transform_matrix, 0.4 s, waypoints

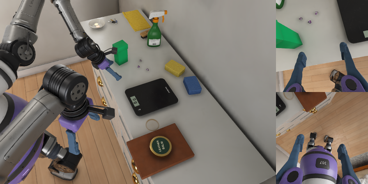R 438 80 276, 0 0 -100, 0 -100 0, 100. L 302 518 70, 37 38 -84, 72 -69 0, 100. Camera 683 -135 820, -23 59 -78, 93 37 1
right matrix: 1.000 0.000 -0.001 0.438 0.000 -1.000 0.000 0.080 -0.001 0.000 -1.000 0.276; gripper: 0.100
left matrix: 0.586 0.720 0.373 0.302 0.608 -0.694 0.385 0.518 0.536 0.002 -0.844 0.070; gripper: 0.100

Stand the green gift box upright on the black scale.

right matrix: 1.000 0.000 0.000 0.438 0.000 -1.000 0.000 0.080 0.000 0.000 -1.000 0.276
left matrix: 0.418 0.861 0.288 0.228 0.705 -0.508 0.496 0.585 0.573 -0.004 -0.819 0.089; gripper: 0.099
